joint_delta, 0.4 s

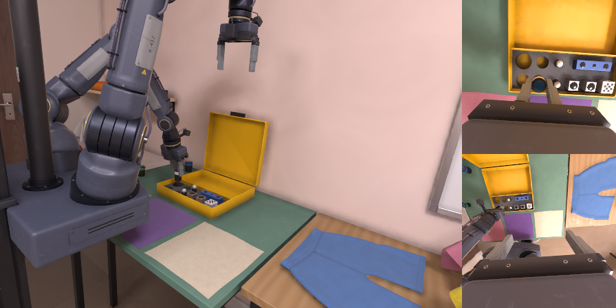R joints -46 17 -46 66 -8 103 -1, 434 -251 537, 0 0 -100, 0 -100 0, 110. L joints -36 55 -15 107 -38 19 59, 462 24 111, 25 0 -97, -3 -100 0, 28. Torso joints 572. Base. Camera -272 -771 502, 78 57 -27, 60 -79 8

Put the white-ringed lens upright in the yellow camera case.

R500500500500500499500500 L462568464504507439550495 B500500500
